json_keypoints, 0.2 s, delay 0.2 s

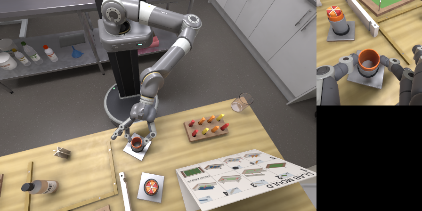R 668 -22 90, 68 -40 -61, -50 -87 0, 44, tips 0 -35 176, 30 100 175, 0 32 178, -30 94 177. Camera 856 -19 770, -44 18 -88, 25 97 7
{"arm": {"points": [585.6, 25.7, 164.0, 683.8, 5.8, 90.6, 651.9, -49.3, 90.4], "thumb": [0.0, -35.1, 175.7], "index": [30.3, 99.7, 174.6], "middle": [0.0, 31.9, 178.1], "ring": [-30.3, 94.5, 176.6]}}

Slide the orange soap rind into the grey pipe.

{"arm": {"points": [585.7, 26.0, 165.2, 684.3, 7.1, 91.8, 651.5, -49.7, 91.6], "thumb": [0.0, -36.7, 175.8], "index": [30.3, 99.3, 174.8], "middle": [0.0, 33.6, 178.2], "ring": [-30.3, 94.4, 176.7]}}
